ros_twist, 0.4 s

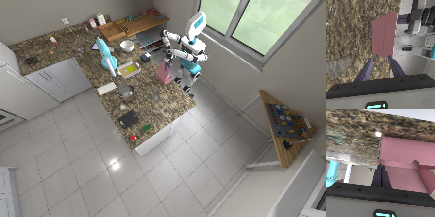R 528 -94 99, 90 -1 -43, 2 100 2, 2. L 548 84 265, 3 -2 -100, -98 -20 -3, 58. Base. Camera 1341 978 1378, -31 -37 -88, -78 62 1

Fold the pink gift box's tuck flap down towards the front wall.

right_twist: {linear: {x: 0.000, y: 0.000, z: 0.000}, angular: {x: 0.00, y: 0.00, z: 0.00}}
right_gripper: {position: 0.000}
left_twist: {linear: {x: 0.001, y: -0.122, z: -0.072}, angular: {x: 0.03, y: 0.09, z: -0.41}}
left_gripper: {position: 0.058}
cmd_vel: {linear: {x: 0.000, y: 0.000}, angular: {z: 0.000}}
